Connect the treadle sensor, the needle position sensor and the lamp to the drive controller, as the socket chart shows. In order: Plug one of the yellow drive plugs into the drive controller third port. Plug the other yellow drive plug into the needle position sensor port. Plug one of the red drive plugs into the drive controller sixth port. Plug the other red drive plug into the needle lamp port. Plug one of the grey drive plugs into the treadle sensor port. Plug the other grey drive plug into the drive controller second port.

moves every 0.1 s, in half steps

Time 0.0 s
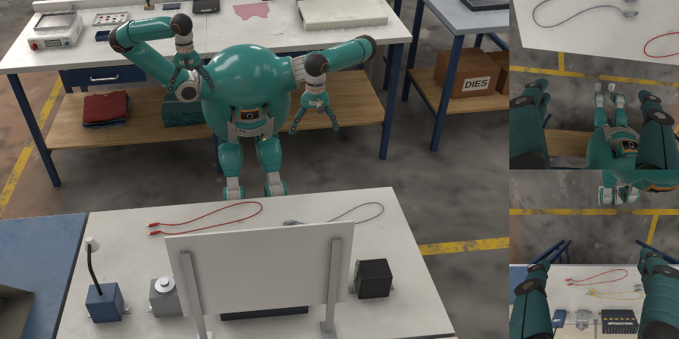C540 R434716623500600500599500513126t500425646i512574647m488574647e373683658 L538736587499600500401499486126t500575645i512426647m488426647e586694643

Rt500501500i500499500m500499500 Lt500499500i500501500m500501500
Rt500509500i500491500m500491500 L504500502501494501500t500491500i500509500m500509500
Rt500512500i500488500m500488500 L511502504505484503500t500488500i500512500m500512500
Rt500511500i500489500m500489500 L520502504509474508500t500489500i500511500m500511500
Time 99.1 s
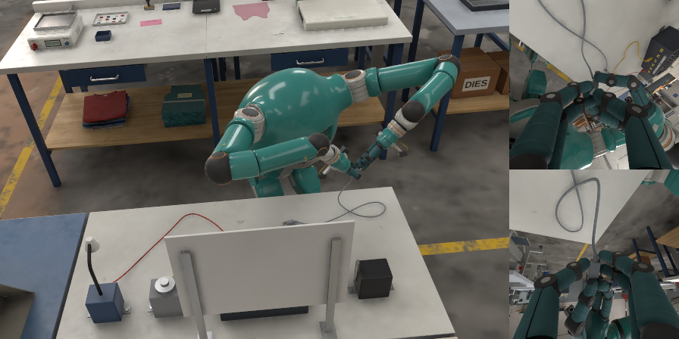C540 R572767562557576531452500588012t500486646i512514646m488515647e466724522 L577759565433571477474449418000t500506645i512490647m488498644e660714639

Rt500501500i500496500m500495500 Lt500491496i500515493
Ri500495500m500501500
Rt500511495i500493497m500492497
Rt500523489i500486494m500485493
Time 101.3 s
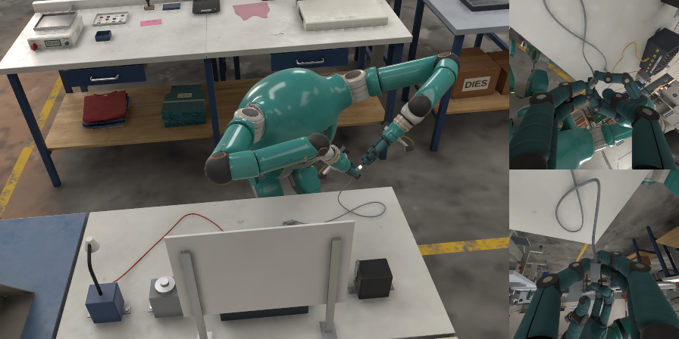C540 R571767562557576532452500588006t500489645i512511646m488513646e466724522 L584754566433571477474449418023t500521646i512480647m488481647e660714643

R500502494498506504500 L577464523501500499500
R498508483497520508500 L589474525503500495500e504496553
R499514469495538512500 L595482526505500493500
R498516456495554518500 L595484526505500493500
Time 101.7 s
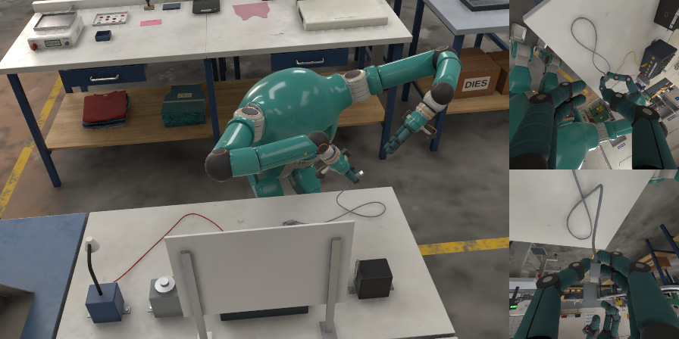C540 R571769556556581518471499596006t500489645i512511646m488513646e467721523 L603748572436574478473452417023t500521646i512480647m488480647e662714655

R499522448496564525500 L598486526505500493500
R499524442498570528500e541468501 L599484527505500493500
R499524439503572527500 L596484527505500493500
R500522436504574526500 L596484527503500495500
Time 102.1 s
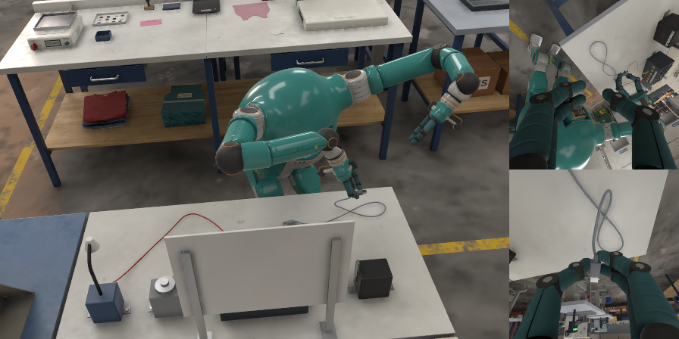C540 R571774545543590494516499599006t500489645i512511646m488513646e475716523 L622745578439577480471455416023t500521646i512480647m488480647e662715662

R500524436508574527500 L596486524503500495500
R501524435513572526500 L598486526505500493500
R501524435516572524500e549498502 L591486524505500493500e499494501
R500524433517572519500e544502501 L580488520505500493500
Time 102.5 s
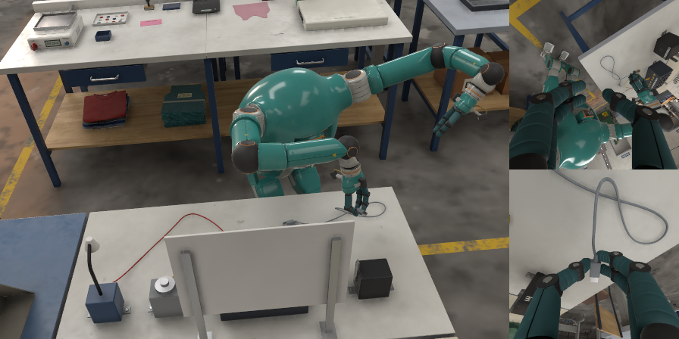C540 R570780528516598486571499571006t500489645i512511646m488513646e486715523 L645741584442580482469459414023t500521646i512480647m488480647e662715665

R500526431520572517500e540510500 L566490517502502493500
R499530423523572514500 L547494511502502496500
R501532419521564511500 L528496507
R502534418517548507500
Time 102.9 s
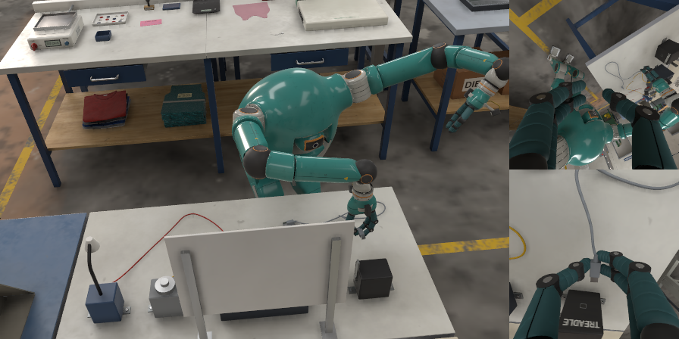C540 R570786512501600498596500527006t500489645i512511646m488513646e494719522 L655740586444581484467460414023t500521646i512480647m488480647e662715663

R503530428510528502500 L503498500
R503522446503512500500
R503512468
R501506486
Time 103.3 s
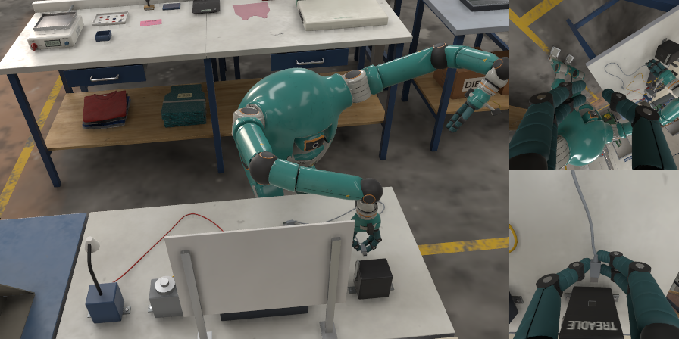C540 R570791501500600501598500518006t500489645i512511646m488513646e498725522 L655740586444581484467460414023t500521646i512480647m488480647e662715663

hold
hold
hold
hold
R501500486497500500500
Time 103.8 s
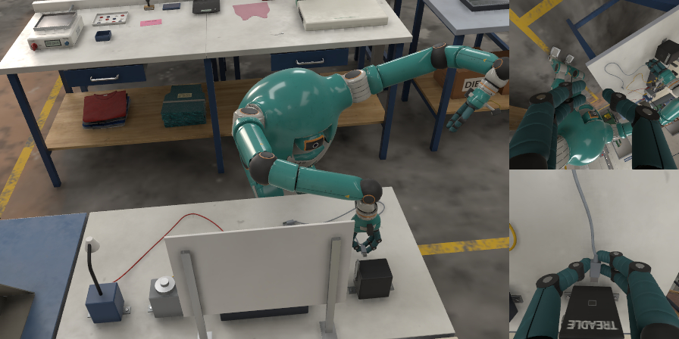C540 R570791501500600500598500519006t500489645i512511646m488513646e498725522 L655740586444581484467460414023t500521646i512480647m488480647e662715663

R502500472496500501500
R502500466496498501500
R502500466494498502500
R502500469
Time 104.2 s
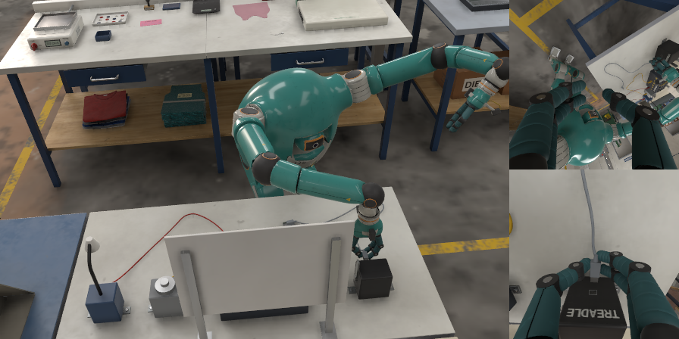C540 R570791495499600498598501520006t500489645i512511646m488513646e501726522 L655740586444581484467460414023t500521646i512480647m488480647e662715663

R502500472e514498504
R501500477
R503500482
R501500486 L500502500
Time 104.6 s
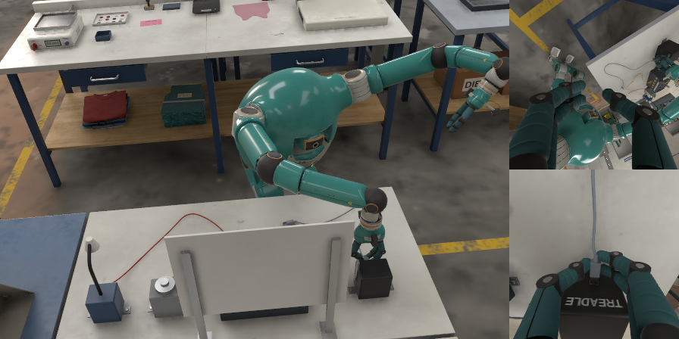C540 R571791489499600496598502519006t500489645i512511646m488513646e504726523 L655740586444581484467460414023t500521646i512480647m488480647e662715663

R502500490
R502500496
hold
hold
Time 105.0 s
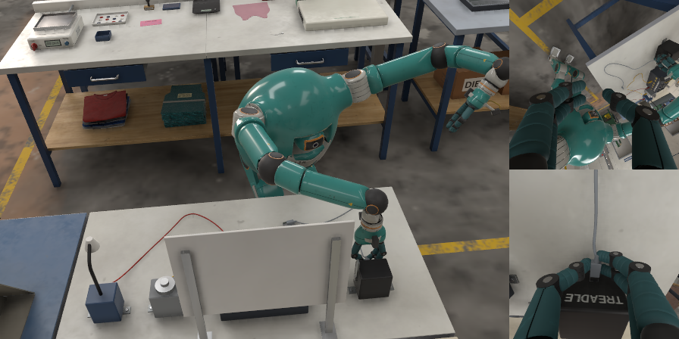C540 R571791488499600496598502520006t500489644i512511646m488513646e505726523 L655740586444581484467460414023t500521646i512480647m488480647e662715663

R501500492
R501500483
R501502477
R502502475499500499500
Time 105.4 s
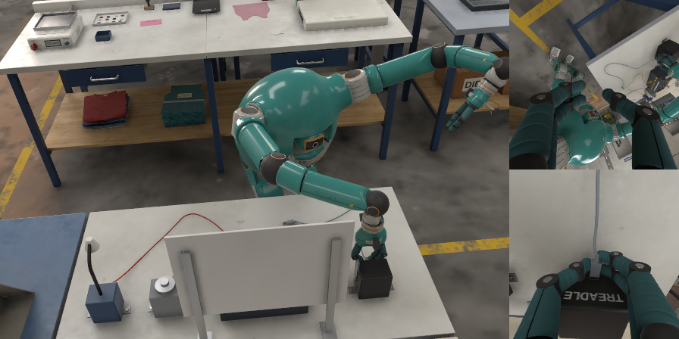C540 R571791487498600497598502520006t500489644i512511646m488513646e506727523 L655740587444581483467460414023t500521646i512480647m488480647e662715663

R500500476
hold
hold
R500500476
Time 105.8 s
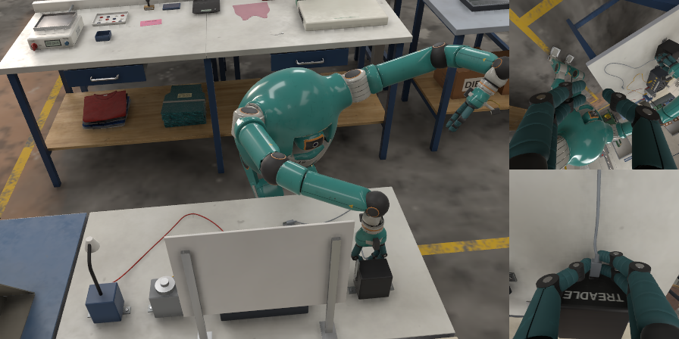C540 R571791487498600498598502521006t500489644i512511646m488513646e507728523 L655740587444581483467460414023t500521646i512480647m488480647e662715663

hold
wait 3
R500498476
hold
R500498473
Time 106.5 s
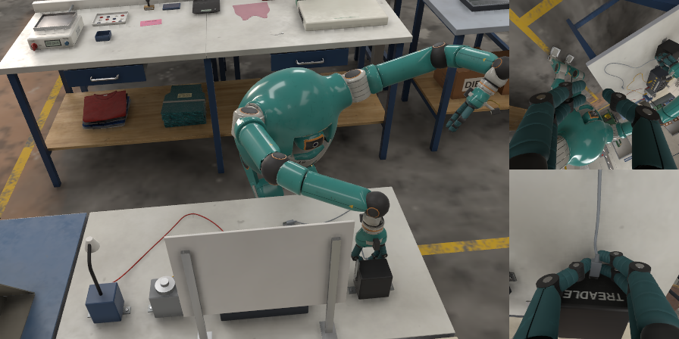C540 R571791486498600498598502521006t500489644i512511646m488513646e507728523 L655740587444581483467460414023t500521646i512480647m488480647e662715663

hold
hold
hold
R500498473
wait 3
R499498472
hold
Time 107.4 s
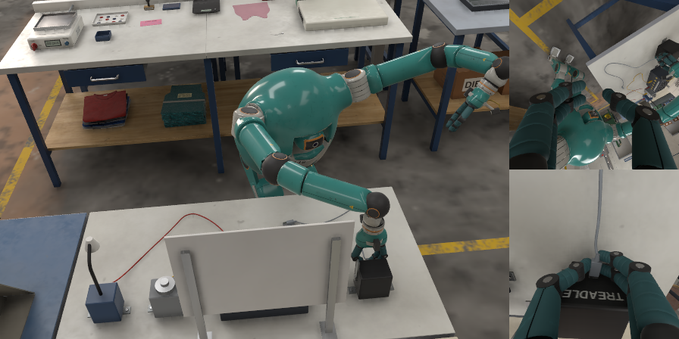C540 R571791486498600498598502521006t500489644i512512647m488513646e507728524 L654740587444581483467460414023t500521646i512480647m488480647e662715663

R500498470
hold
hold
R499498469
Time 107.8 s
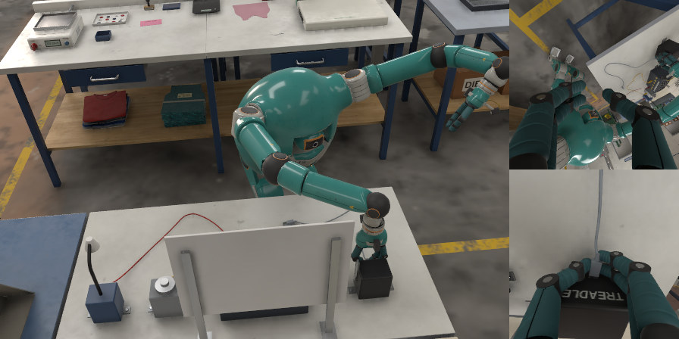C540 R571791486498600498598502521006t500489644i512512647m488513646e508728524 L654740587444581483467460414023t500521646i512480647m488480647e662715663

hold
hold
hold
hold
R500496484
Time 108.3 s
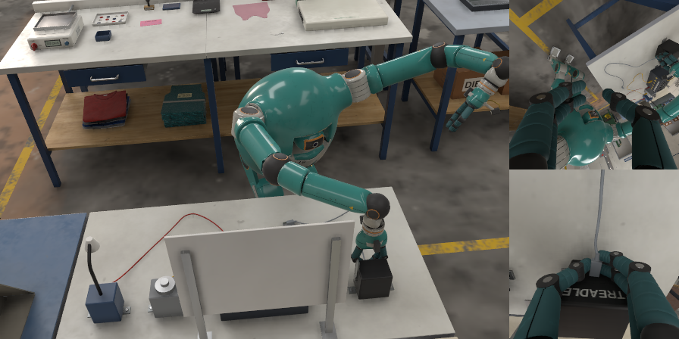C540 R571791485498600498598502521006t500489644i512512647m488513646e508728524 L654740587444581483467460414023t500521646i512480647m488480647e662715663

R499496493
R499496499
R500496503
R500496503
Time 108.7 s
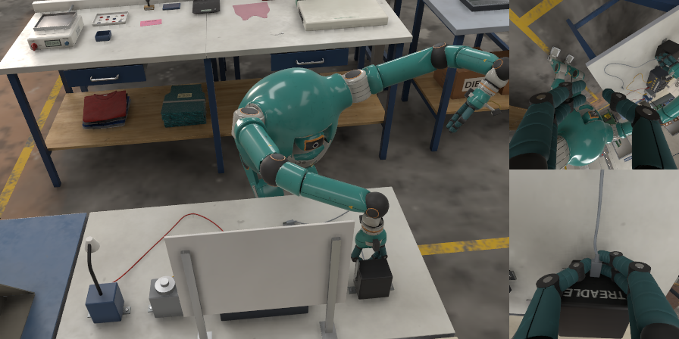C540 R571791485499600496598502520006t500490644i512511647m488514646e506728523 L655740586444581484467460414023t500521646i512480647m488480647e662715663

hold
hold
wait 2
R500496503
hold
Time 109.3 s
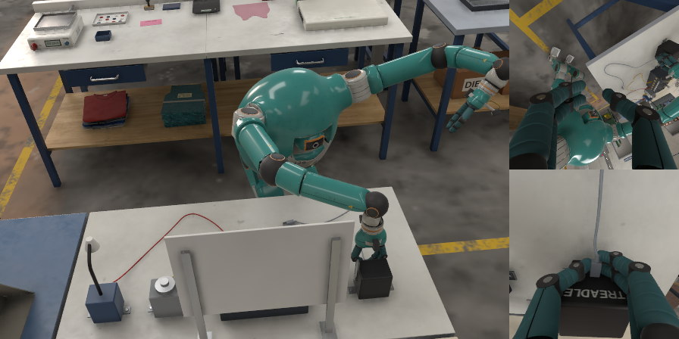C540 R571791486499600496598502520006t500490644i512511647m488514646e506727523 L655740586444581484467460414023t500521646i512480647m488480647e662715663

hold
Rt500523487i500482491m500480491
R500496503t500511494i500492495m500490495
Rt500495500i500504499m500502499
Rt500490501i500508500m500506500
Rt500489501i500509500
R499498501m500505501
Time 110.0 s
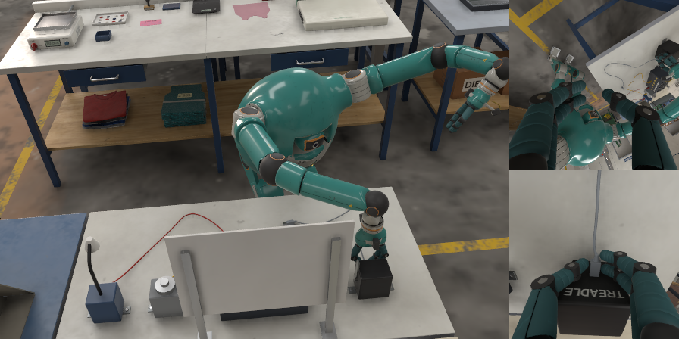C540 R571790486499600496598502520020t500481645i512518646m488518646e506727523 L655740586444581484467460414023t500521646i512480647m488480647e662715663

Rt500497501i500503501m500502501
Ri500500501
R500490506t500501500i500499500
R499472514
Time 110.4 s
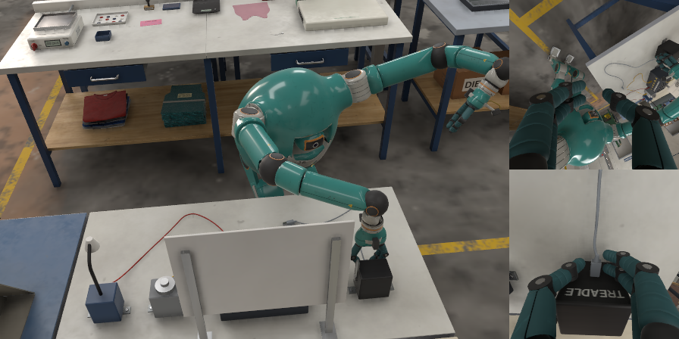C540 R571790487499600496598502520025t500478646i512521647m488520647e505727523 L655740586444581484467460414023t500521646i512480647m488480647e662715663

R498456537
R495452566
R479458585500512500500e451460498
R456470589503530500500e431460500
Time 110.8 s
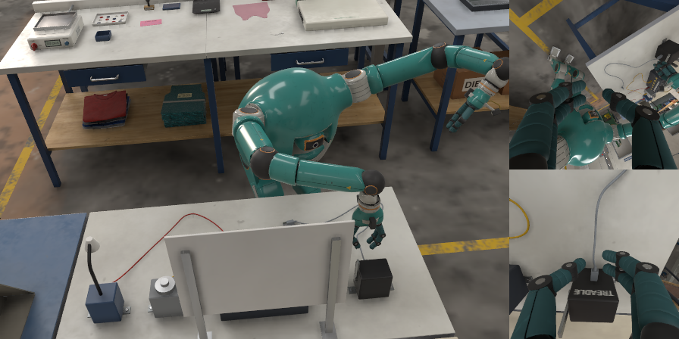C540 R569780499499600496599502516024t500479645i512520646m488520647e498720523 L655740586444581484467460414023t500521646i512480647m488480647e662715663

R431480582503550500500
R414490571503564500500
R405496565504572499500
R403498562506576500500e403482514
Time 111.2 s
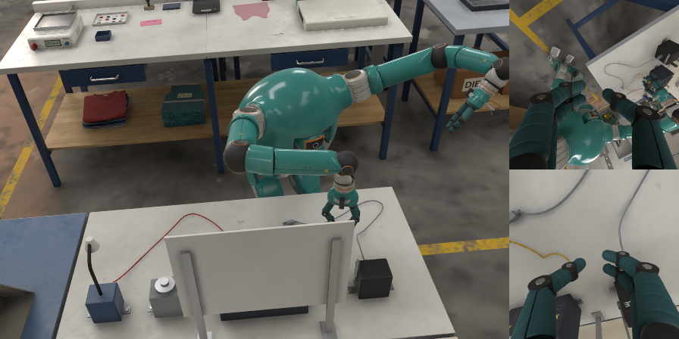C540 R552777516499600497596500472024t500479645i512520646m488520647e478714523 L655740586444581484467460414023t500521646i512480647m488480647e662715663

R403498562506576500500e404482521
R403498562504576499500e402488528
R403500562504574499500e400498532
R404502561504574499500e403502538
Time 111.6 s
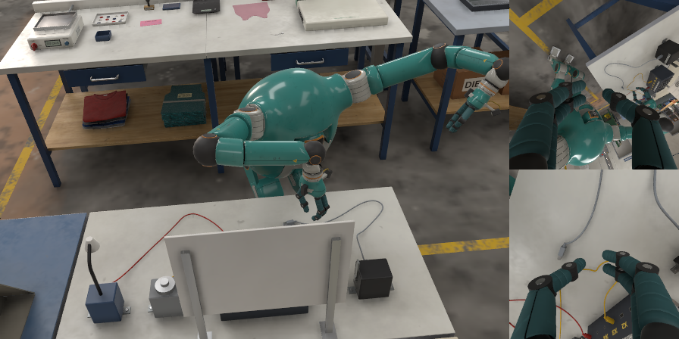C540 R531777529500600499566500425024t500479645i512520646m488520647e456712529 L655740586444581484467460414023t500521646i512480647m488480647e662715663

R416518553501566499500e416508537
R438542542500550500500e440516526
R463552525501530501500e468516512
R485546508503512500500
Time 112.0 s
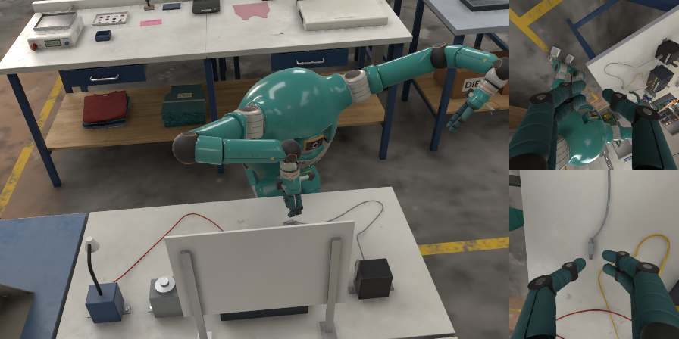C540 R517784538500600499534499406024t500479645i512520646m488520647e442714535 L655740586444581484467460414023t500521646i512480647m488480647e662715663

R496532501
R500514500500500500500
R500504500
hold
